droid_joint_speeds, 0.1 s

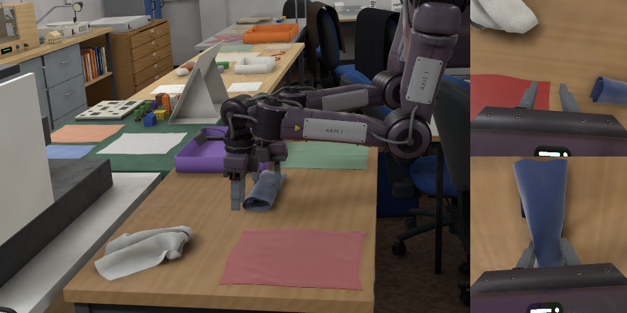R joints 15 -8 -30 76 22 -93 99, 483 -17 23, -1 0 -100, -100 -1 1, 43. L joints 9 -3 6 94 -24 -98 18, 509 225 72, 9 0 -100, 0 -100 0, 40. Torso joints 837. Base. Camera 183 1648 618, 21 -93 -29, -98 -20 -7

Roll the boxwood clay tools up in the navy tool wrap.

[-0.01, -0.01, 0.00, -0.02, 0.00, 0.02, 0.00, 0.47, 0.00, 0.00, 0.00, 0.00, 0.00, 0.00, 0.00, 0.64, 0.000, 0.000, 0.000, 0.00]
